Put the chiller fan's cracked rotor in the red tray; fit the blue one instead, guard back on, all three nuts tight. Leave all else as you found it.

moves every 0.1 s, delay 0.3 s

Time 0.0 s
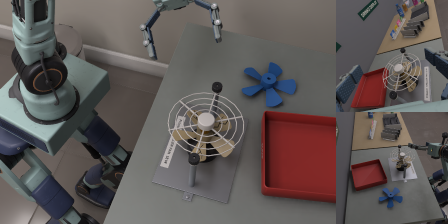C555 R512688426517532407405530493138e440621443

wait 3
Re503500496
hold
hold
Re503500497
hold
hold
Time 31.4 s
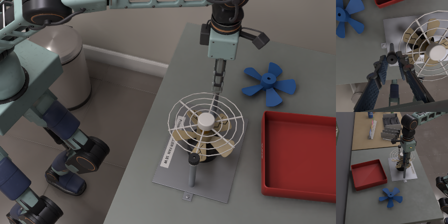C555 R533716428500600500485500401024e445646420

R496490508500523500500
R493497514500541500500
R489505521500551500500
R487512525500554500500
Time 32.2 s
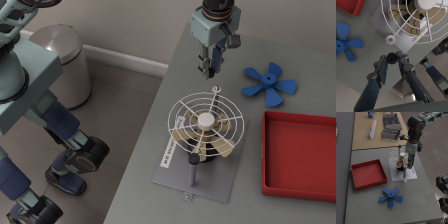C555 R528716438499600500415499447024e441640427

R494530511500556500500
R496533508500557500500
R498533504500556499500
R499535502500556499500
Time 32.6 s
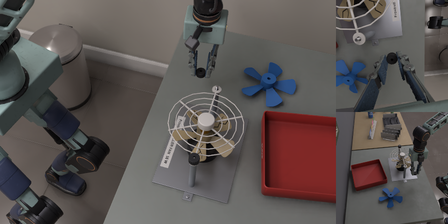C555 R524727446499600500404499529024e439636434

R499531501500548500500
R500528500500539500500
R500519500500521499500
R499512500
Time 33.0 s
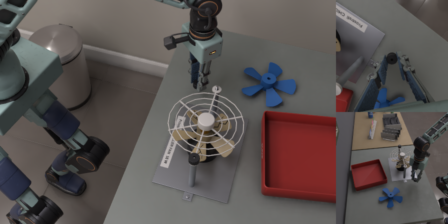C555 R523742448499600500458500591024e442637439

R500506500500501500500
hold
hold
R500502500500500500515
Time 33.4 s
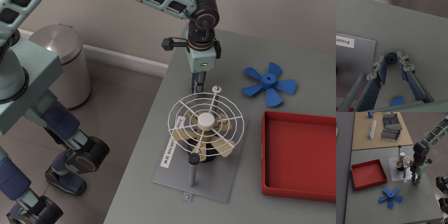C555 R523749448500600500484500599024e445639441

R500501500
hold
hold
hold
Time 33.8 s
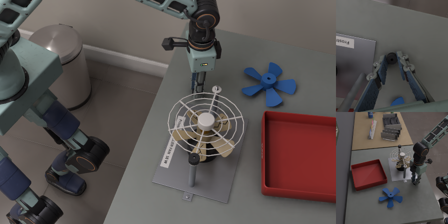C555 R523749448499600500484500599027e445639441

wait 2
R501492500
R501483500500503500510
R500469500500517500500
R499458499500534500500
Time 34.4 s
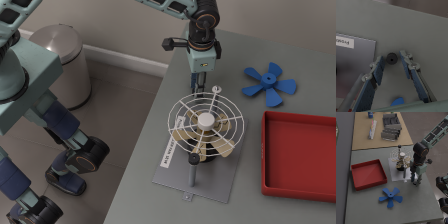C555 R523750448499600500484500599039e445639441

R500451499500545500500
R500450498500551500500
R499455492500554501500
R498463484500553501500
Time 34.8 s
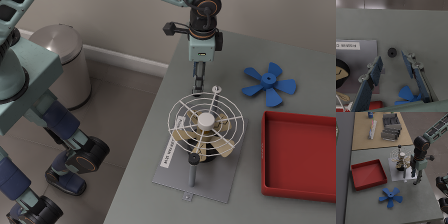C555 R523737447500600500510500599049e441636443

R498471475500554500500
R497478467500555500500
R497486459500554500500
R497492452500554500500
